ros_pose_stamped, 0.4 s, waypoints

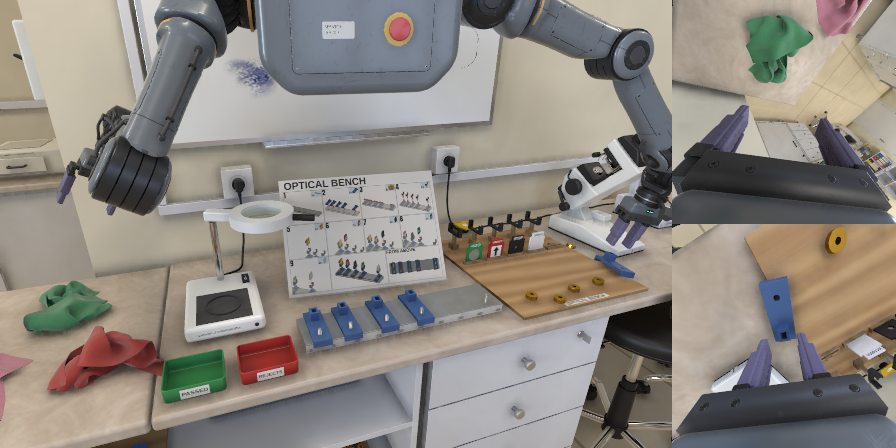R 112 -762 81, 17 21 -96, 11 97 23, 38. L 191 592 257, 0 57 -82, -48 72 50, 94. Base. Camera -766 142 562, 91 -13 -39, -14 -99 -2
right_pose: {position: {x: 0.1120, y: -0.7620, z: 0.0814}, orientation: {x: 0.065, y: 0.989, z: 0.111, w: 0.076}}
right_gripper: {position: 0.0383}
left_pose: {position: {x: 0.1911, y: 0.5920, z: 0.2569}, orientation: {x: -0.235, y: 0.925, z: 0.289, w: 0.073}}
left_gripper: {position: 0.0940}
base: {forward: 0.0000, left: 0.0000, turn_left: 0.000}

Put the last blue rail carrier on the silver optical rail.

right_pose: {position: {x: 0.1194, y: -0.7532, z: 0.0382}, orientation: {x: 0.066, y: 0.989, z: 0.113, w: 0.071}}
left_pose: {position: {x: 0.1908, y: 0.5918, z: 0.2568}, orientation: {x: -0.235, y: 0.925, z: 0.288, w: 0.073}}
base: {forward: -0.0001, left: 0.0001, turn_left: 0.000}
